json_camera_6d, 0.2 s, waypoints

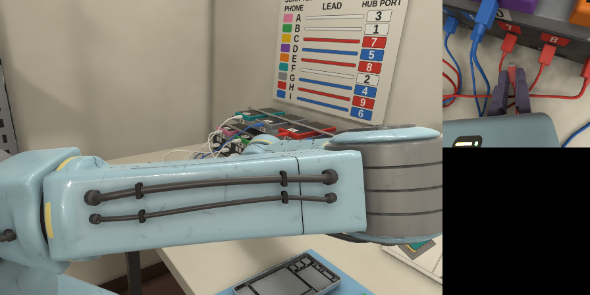R 143 105 777, 32 41 85, 89 18 -42, 11. Base. Camera 1213, 3 -94 -34
{"arm": {"position": [0.143, 0.105, 0.777], "rotation": [0.329, -0.893, 0.307, 0.888, 0.182, -0.422], "gripper": 0.011}, "base": [0.000, 0.000, 0.000]}

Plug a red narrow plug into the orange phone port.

{"arm": {"position": [0.157, 0.066, 0.744], "rotation": [0.428, -0.869, 0.248, 0.794, 0.230, -0.563], "gripper": 0.006}, "base": [0.000, 0.000, 0.000]}
